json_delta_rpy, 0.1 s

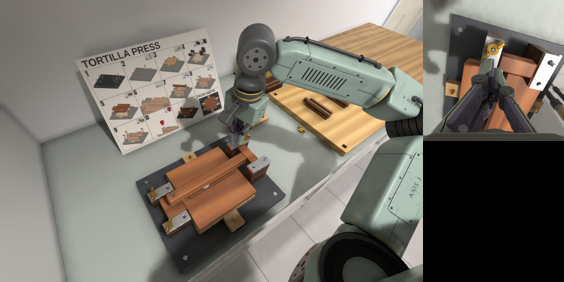R 583 41 1020, 0 0 -100, -84 -55 0, 0. Base. Camera 261 218 1444, 60 -19 -78, -26 -96 3

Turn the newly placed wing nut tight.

{"arm": {"position": {"x": 10.9, "y": -5.9, "z": 0.4}}}
